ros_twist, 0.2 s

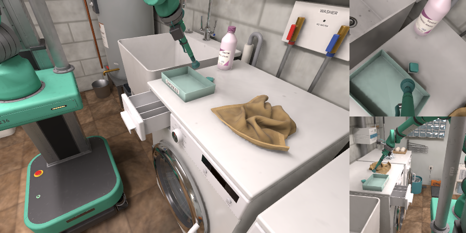R 329 626 946, -7 53 -85, 60 70 39, 40. Camera 874 220 1237, -67 39 -63, 49 87 1

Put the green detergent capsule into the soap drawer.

twist: {linear: {x: -0.006, y: 0.094, z: -0.011}, angular: {x: -0.39, y: -0.55, z: 0.09}}
gripper: {position: 0.040}
